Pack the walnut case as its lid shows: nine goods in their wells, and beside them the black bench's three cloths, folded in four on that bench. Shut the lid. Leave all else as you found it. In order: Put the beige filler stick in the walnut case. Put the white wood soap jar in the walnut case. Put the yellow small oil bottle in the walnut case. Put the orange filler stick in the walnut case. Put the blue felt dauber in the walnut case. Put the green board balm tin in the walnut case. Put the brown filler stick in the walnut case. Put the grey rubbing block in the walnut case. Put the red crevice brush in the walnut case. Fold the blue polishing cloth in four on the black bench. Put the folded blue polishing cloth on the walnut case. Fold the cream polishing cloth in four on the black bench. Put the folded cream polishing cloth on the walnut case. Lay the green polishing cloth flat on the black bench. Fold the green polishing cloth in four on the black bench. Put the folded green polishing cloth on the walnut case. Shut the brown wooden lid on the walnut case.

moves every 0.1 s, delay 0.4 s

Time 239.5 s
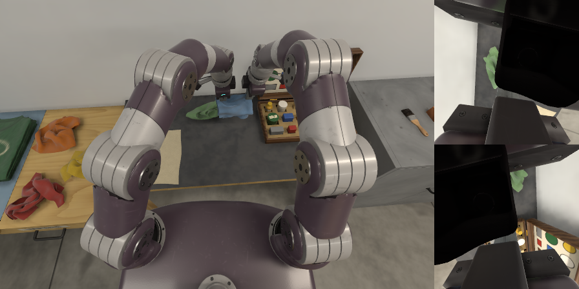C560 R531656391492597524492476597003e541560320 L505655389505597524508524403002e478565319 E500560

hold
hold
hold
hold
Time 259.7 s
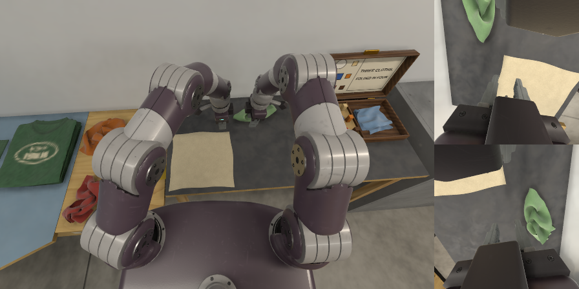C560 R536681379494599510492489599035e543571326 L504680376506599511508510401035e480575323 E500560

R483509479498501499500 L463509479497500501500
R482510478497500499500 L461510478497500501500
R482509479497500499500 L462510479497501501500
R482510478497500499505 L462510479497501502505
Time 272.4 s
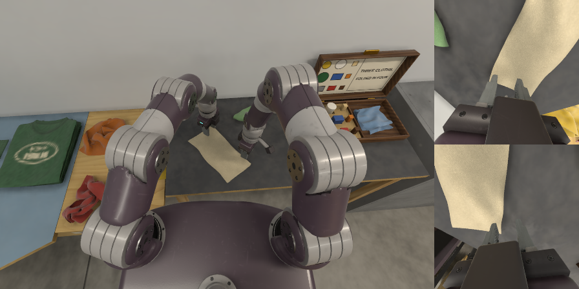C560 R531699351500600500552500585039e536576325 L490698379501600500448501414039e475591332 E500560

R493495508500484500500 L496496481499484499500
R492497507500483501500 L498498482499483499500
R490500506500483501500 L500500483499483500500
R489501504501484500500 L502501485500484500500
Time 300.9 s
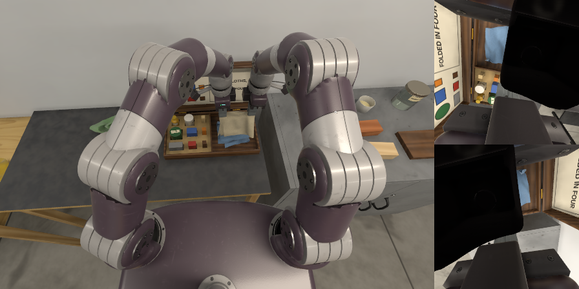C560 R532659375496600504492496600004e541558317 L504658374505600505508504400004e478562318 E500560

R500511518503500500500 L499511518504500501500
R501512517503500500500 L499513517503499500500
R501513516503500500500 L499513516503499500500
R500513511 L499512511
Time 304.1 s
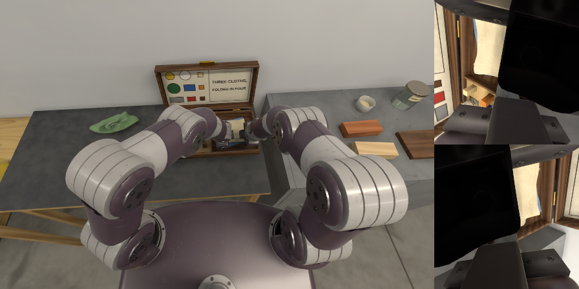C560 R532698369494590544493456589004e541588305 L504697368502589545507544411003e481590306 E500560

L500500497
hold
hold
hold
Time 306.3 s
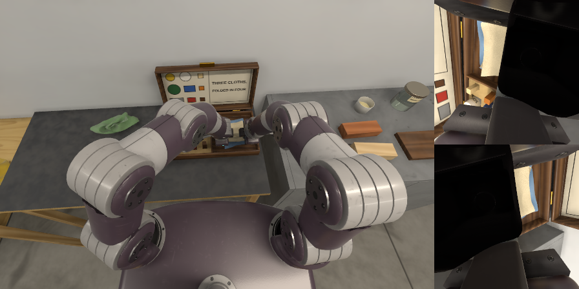C560 R531694371495592539493461592004e540584309 L504693370502592540507539408003e482584311 E500560

R500481500494500499500 L499481500495500500500
R501479495493500499500 L500479496493500500500
R501477492492500499500 L500477492492500500500
R501476489491500499500 L500477488491500500500
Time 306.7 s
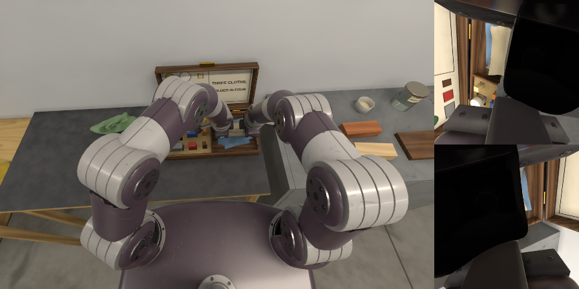C560 R531688373495594533493467594004e540580309 L504687372503594533508533406003e483577316 E500560

R501477486491500498500 L500478486491500499500
R502480482492500499500 L501480481491500499500
R502483477493500500500 L501482477492500500500
R502485473493500500500 L501484473493500500500
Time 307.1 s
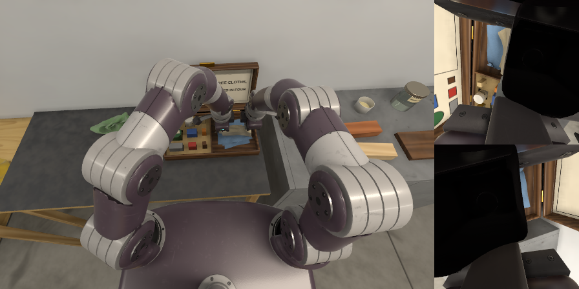C560 R532677371497598521492479597004e541573308 L504677369503597522508522403003e482567317 E500560

R502487471494500500500 L501487471494500500500
R502491470494500500500 L502491470494500500500
R503495470494500500500 L501495470495500500500
R503500471495500500500 L501499471496500500500
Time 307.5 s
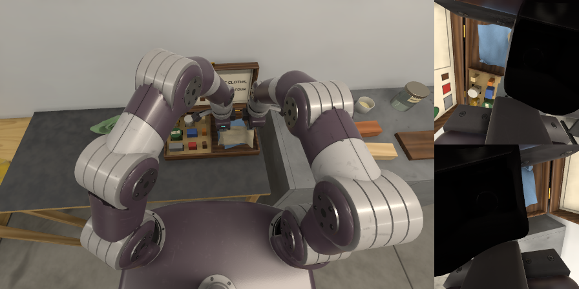C560 R532670364497599512492488599004e541568305 L505670362504599513508512401003e481562314 E500560

R502505471496500500500 L501504472496500500500
R502508473497500499500 L501508474496500500500
R502510477497500499500 L501510477497501500500
R501513484 L500513484498500500500
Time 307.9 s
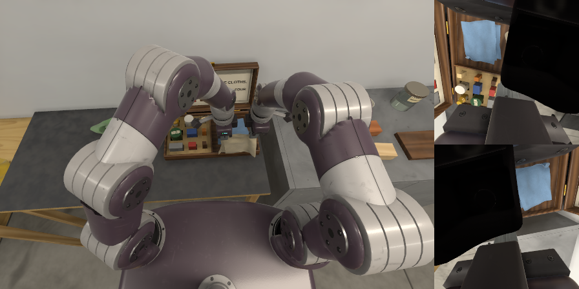C560 R533667352496600504492495600004e542563298 L506666350505600506509505401003e480556308 E500560

R500516491 L500516490
R500517494 L500517494
R500515496 L499516495
R500509497 L499509497
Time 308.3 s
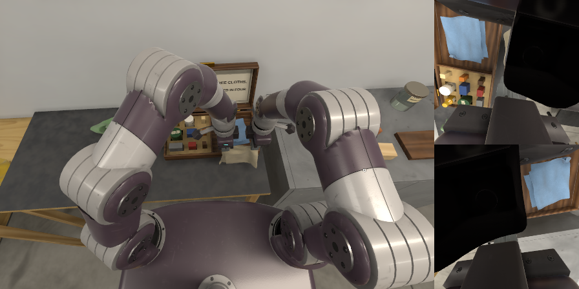C560 R534671342497600500493500600004e543561295 L506670340505600501508501400003e481555306 E500560

hold
hold
hold
hold
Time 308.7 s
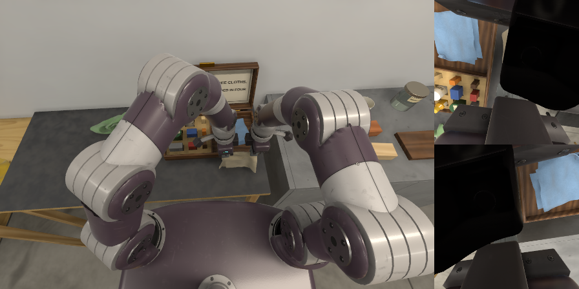C560 R534677339497600500492500600004e542565296 L507677337505600500509500400003e484559307 E500560

R500499500
hold
hold
hold
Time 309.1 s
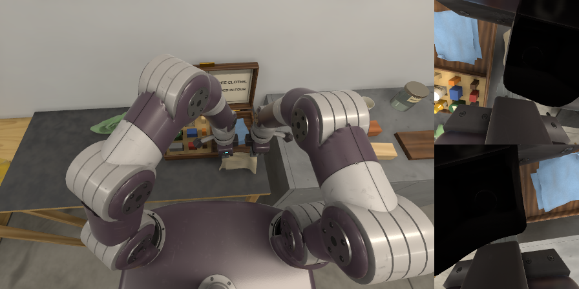C560 R534678339497600500493500600004e542565297 L507677338505600501509500400003e484560308 E500560

hold
R499501505 L499501505
R498504511e498502516 L498504511e500503503
R498505514 L497505514e499509509
R498504514 L497505514e499507509
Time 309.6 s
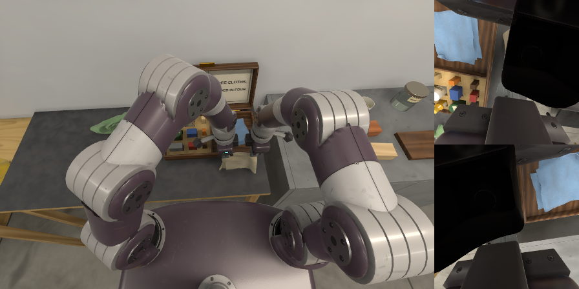C560 R534678339497600500493500600004e542565297 L507677338505600501509500400003e484560308 E500560

R498504514 L497504514e499507510
R498504513 L497503513
R498504512500500501500 L498504513
R498504513 L497505514
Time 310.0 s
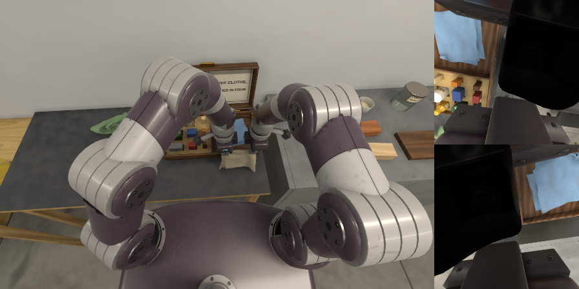C560 R534680343497600499492500600004e542566302 L506679342505600500509500400003e483562310 E500560

R498505515 L497505515
R498505515 L497505515
R498505515 L497505515
R498505515 L497505514
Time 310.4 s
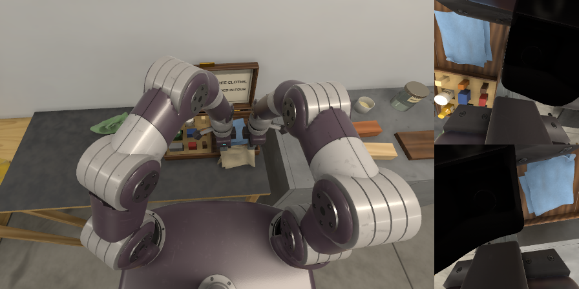C560 R533682350496600499492500600004e541569306 L505681348505600500509500400003e483565314 E500560

R498505515 L497506514
R498506515 L497507515
R498507515 L497507515
R498507514 L498507514
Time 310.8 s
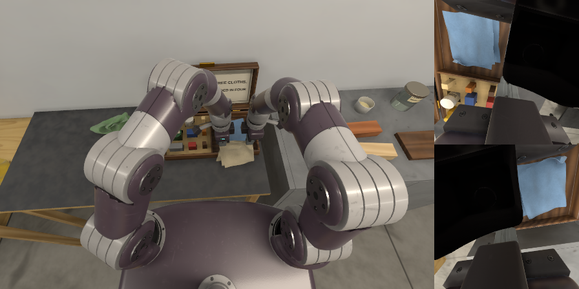C560 R532685357496600499493501600004e540575312 L504684355505600500509500400003e482571319 E500560

R498507514 L498507514
R499507514 L498508514
R499507514 L498508514
R499508514 L498508514501500500500
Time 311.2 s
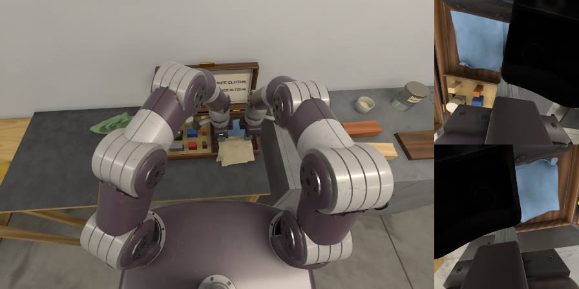C560 R531688364496600499492501600004e540580317 L503687362505600500509500400003e482576323 E500560

R498508514502500499500 L497508514
R498508514 L497508514502500500500
R499508514502500500500 L498508514
R499507514 L498508514
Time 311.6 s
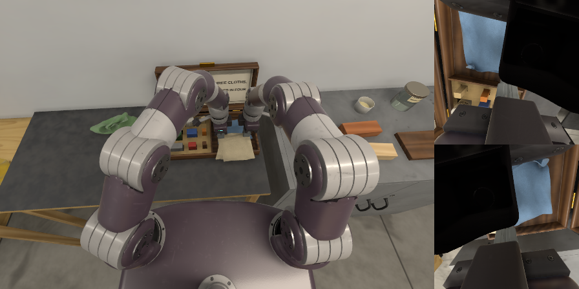C560 R531692371496600499492501600004e539585322 L503691369505600500509500400003e481582327 E500560

R499507515502500500500 L498508514502500501500
R499507515502500500500 L498507515
R499506515503500500500 L498506515503500500500
R499506515 L498506515
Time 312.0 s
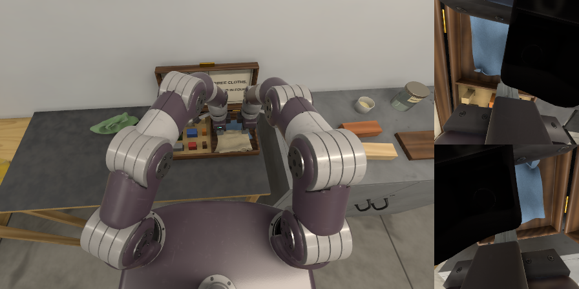C560 R530696377496600501493499600004e539591326 L502695375505600502509501400003e481588330 E500560

R499505514502500500500 L498505514502500500500
R499504513503500500500 L498504513502500501500
R499502513 L498503513503500501500
R499502513502500499500 L498503512
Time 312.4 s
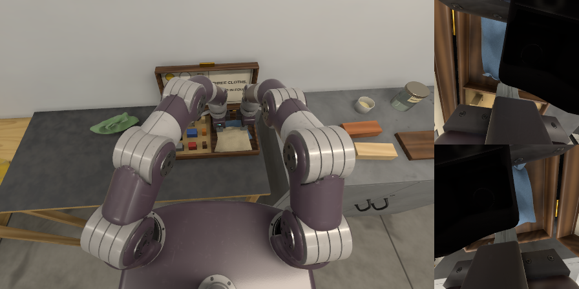C560 R529699383496600503493496600004e539596328 L502698381505600504509504400003e481593331 E500560

R499502512502500499500 L498502512502500500500
R499502510502500500500 L498502511502500500500
R499500506 L498501506
hold
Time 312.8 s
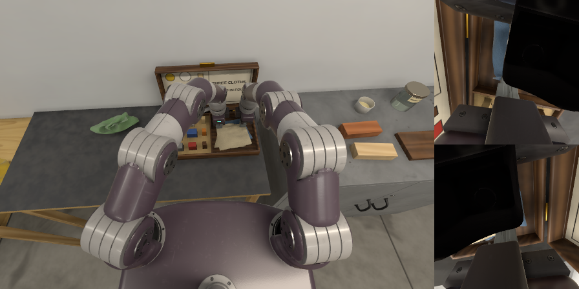C560 R529702390496600506493493600004e538602331 L501701388504600507508507401003e480600334 E500560

L499499499
hold
hold
R500502499 L499501500
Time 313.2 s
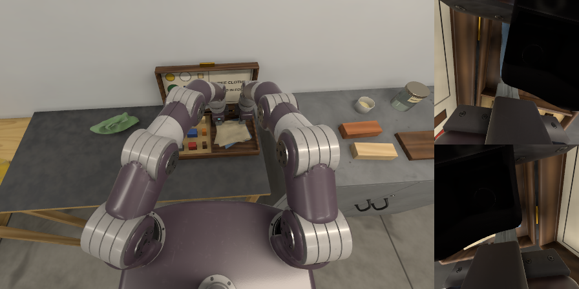C560 R528703394495600508493492599004e538604332 L501702392505600509509508401003e480602334 E500560

R500504499500500500514 L499503501500500500514
R501503497500500500510 L499503502500500500510
R501501495500500499515 L499502502500500500508
R500500494 L500500502
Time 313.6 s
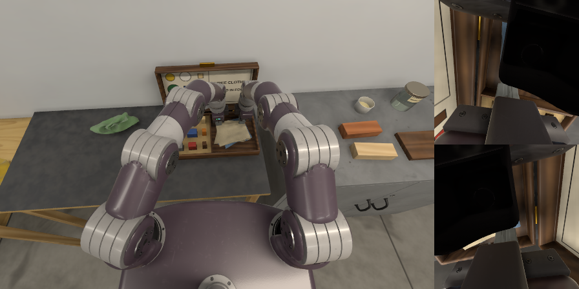C560 R528703394495600508493491599004e538604333 L501702392505599509509509401003e480602335 E500560

R499499495500500500516 L500500502501500500510
R499497495 L499499502
R500496495 L499496502
R500492497 L500491500
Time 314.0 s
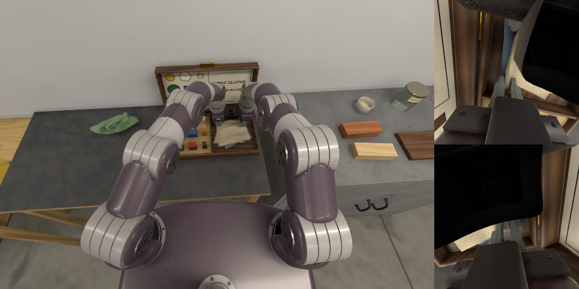C560 R529704393496600508493492599018e538605332 L501703393505600509509508401024e479605335 E500560

R500488498 L500487498
R501485497 L499486495
R502483496501500500505 L499484493500500500504
R504479494 L499478489
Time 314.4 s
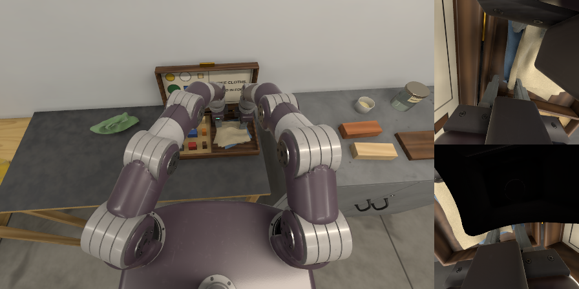C560 R529704391496600508493492599034e538603332 L500703395505599509509509401034e479606335 E500560

R505474492 L499474486
R506471492500500500497 L498471484501500501500
R507472492 L498471483
R507474492500500500500 L499474485
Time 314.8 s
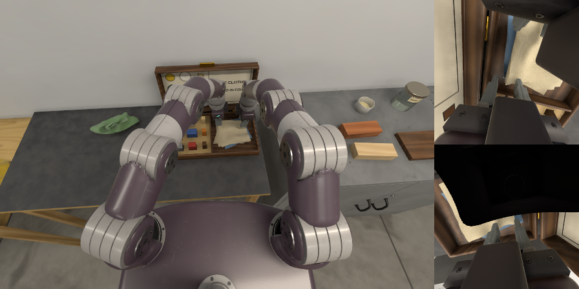C560 R529698391496600509493491599036e539598330 L500698393505599510509509401038e479599334 E500560

R505480493 L499480488500500500503
R502488497 L499488493
R500496498 L499495498500500500494
hold
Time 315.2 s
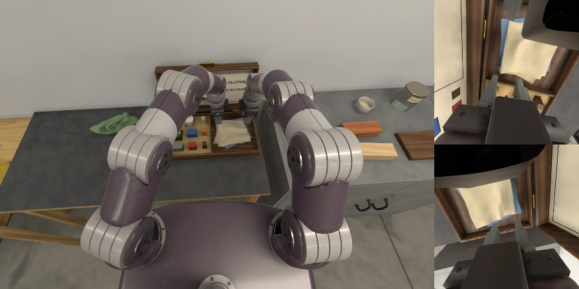C560 R532687388495599510493490599036e540587326 L500686387504599511509511401038e479585330 E500560

hold
L500499498
L500499498
R500498499501500500500
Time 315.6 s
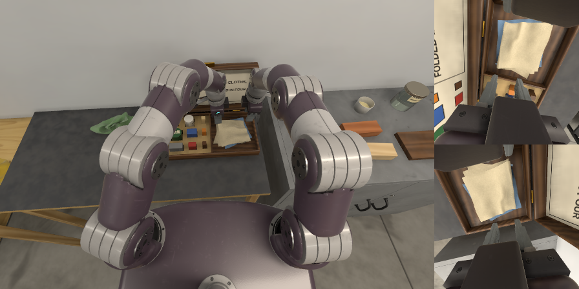C560 R533681387495599510493490599036e541583325 L500680385504599511509511401036e478579328 E500560

hold
hold
hold
B500504500
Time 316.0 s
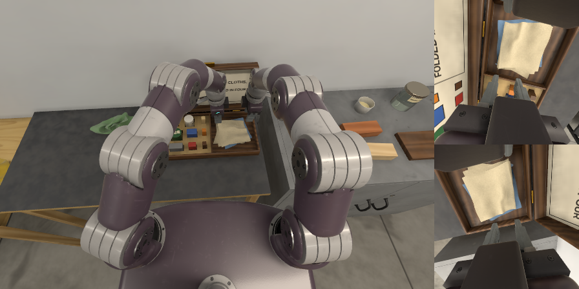C560 R533681387495599510493490599036e541583324 L500681385504599511509511401036e478579328 E500560

B500511500
B500519499
B500527499
R496499499 B500535499
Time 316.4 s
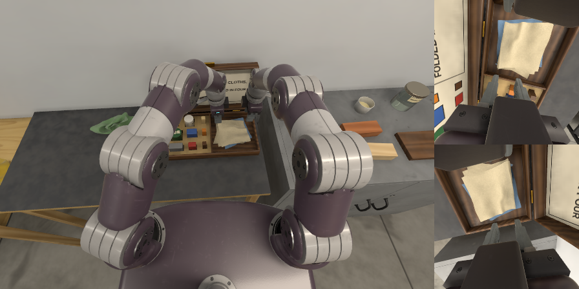C560 R533681387495599510493489599036e541583324 L500681385504599511509511401036e478579328 E500560

B500542498
B500548498
B500554498
B500559498
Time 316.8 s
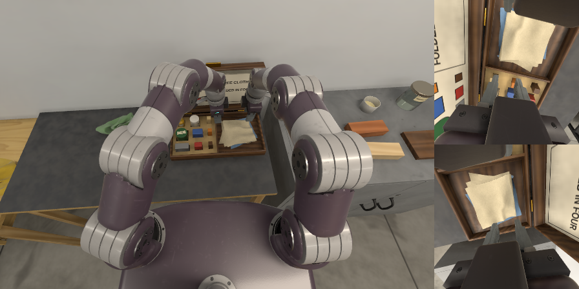C560 R533681387495599510493489599036e540583324 L499681385504599511509511401036e477579328 E500560

B500562498
B500567498
B500569498
B500571497
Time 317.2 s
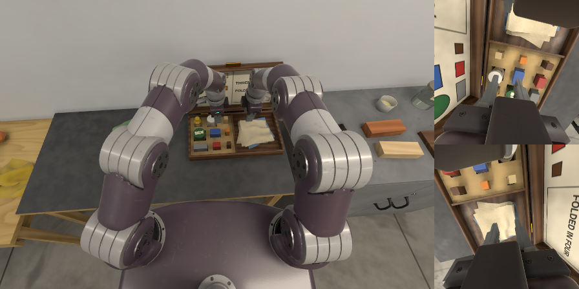C560 R533681387495599510493489599036e541583324 L499681385504599511509511401036e478579328 E500560

B500571497
B500572497
B500571498
B500568498
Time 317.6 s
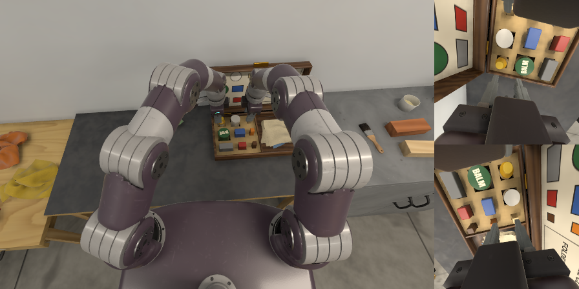C560 R533681387495599510493489599036e545583324 L500681385504599511509511401036e482579328 E500560

B499566498
B499561498
B500557498
B500552498
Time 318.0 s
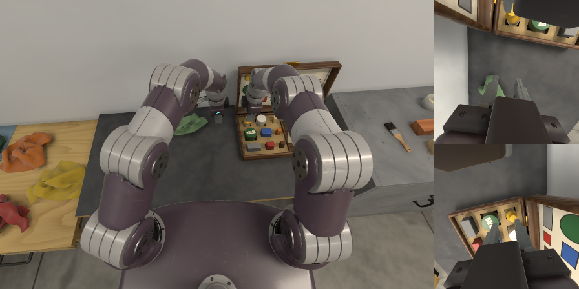C560 R534681387496599510493489599036e546583324 L500681385504599511509511401036e483579328 E500560

B500546498
B500539498
B500533499
B500525499
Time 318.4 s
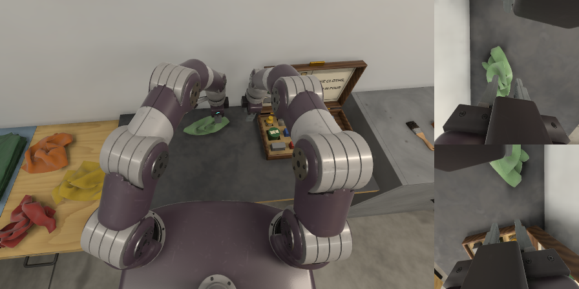C560 R534681387496599510493489599036e545583324 L500680385504599511509511401036e482579328 E500560

B500517499
B500509500
hold
hold
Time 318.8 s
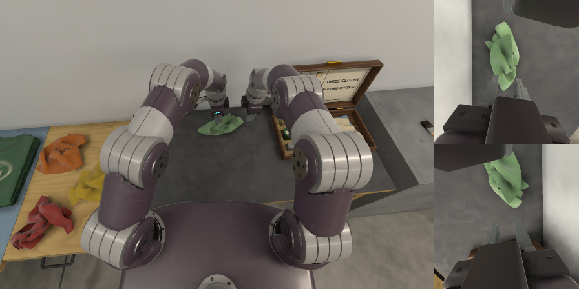C560 R534681387496599510493489599036e544583324 L500681385504599511509511401036e481579328 E500560

hold
hold
hold
R497499498503500500500 L492498497
